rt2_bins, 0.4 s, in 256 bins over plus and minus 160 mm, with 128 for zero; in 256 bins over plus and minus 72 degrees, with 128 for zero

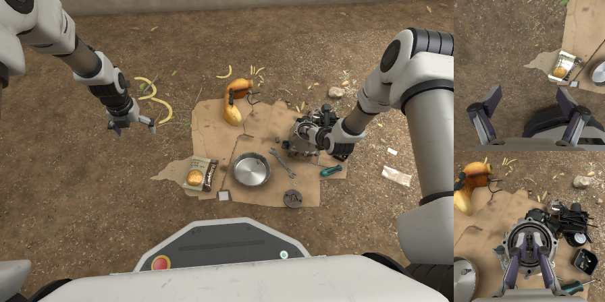R 609 -360 152, 71 0 -71, 1 -100 0, 13. L 563 248 271, 0 0 -100, 0 -100 0, 96. Camera 120 -6 900, 49 -4 -87, -8 -100 0

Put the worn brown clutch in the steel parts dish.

0 127 128 117 128 128 128 222 128 128 128 128 128 128 0
